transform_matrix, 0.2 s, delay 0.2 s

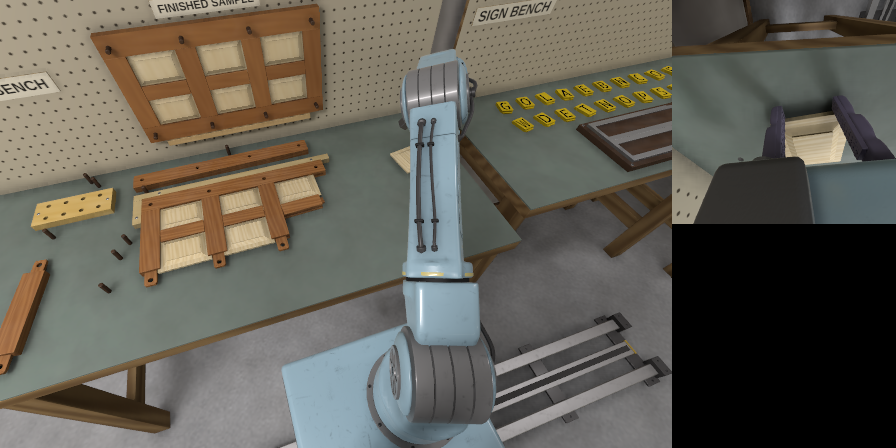R 637 -329 15, -1 0 -100, -99 -17 1, 49. Base. Camera 10 161 635, 56 -19 -80, -31 -95 0
matrix: 0.169 -0.986 -0.006 0.637 -0.986 -0.169 0.005 -0.329 -0.006 0.005 -1.000 0.015; gripper: 0.049
base: 0.000 0.000 0.000

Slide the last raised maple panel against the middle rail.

matrix: 0.461 -0.887 -0.005 0.633 -0.887 -0.461 0.003 -0.254 -0.005 0.004 -1.000 0.016
